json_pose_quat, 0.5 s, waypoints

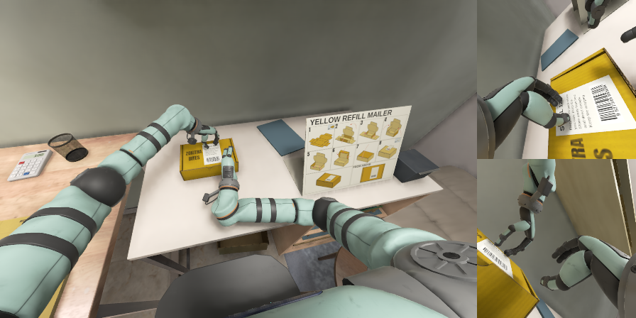R 491 -71 126, 84 -26 -48, 48 -8 88, 39, tips 13 13 104, 18 65 105, 3 65 105. L 612 -10 86, 0 0 -100, -45 89 0, 26, tips 12 -21 104, 18 -59 106, 3 -60 107. Base. Head -12 46. Camera 105 -17 574, 63 -14 -76, -21 -98 1
{"right": {"position": [0.491, -0.071, 0.126], "rotation": [0.421, 0.675, 0.533, 0.288], "gripper": 0.039, "thumb": [0.013, 0.013, 0.104], "index": [0.018, 0.065, 0.105], "middle": [0.003, 0.065, 0.105]}, "left": {"position": [0.612, -0.010, 0.086], "rotation": [0.002, -0.230, 0.973, 0.000], "gripper": 0.026, "thumb": [0.012, -0.021, 0.104], "index": [0.018, -0.059, 0.106], "middle": [0.003, -0.060, 0.107]}, "base": [0.000, 0.000, 0.000], "head": [-0.210, 0.803]}

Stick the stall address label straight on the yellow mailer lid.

{"right": {"position": [0.492, -0.169, 0.144], "rotation": [0.424, 0.675, 0.530, 0.288], "gripper": 0.049, "thumb": [0.013, 0.008, 0.104], "index": [0.018, 0.069, 0.105], "middle": [0.003, 0.070, 0.105]}, "left": {"position": [0.581, -0.010, 0.080], "rotation": [0.002, -0.230, 0.973, 0.001], "gripper": 0.024, "index": [0.017, -0.058, 0.105], "middle": [0.003, -0.058, 0.106]}, "head": [-0.208, 0.802]}
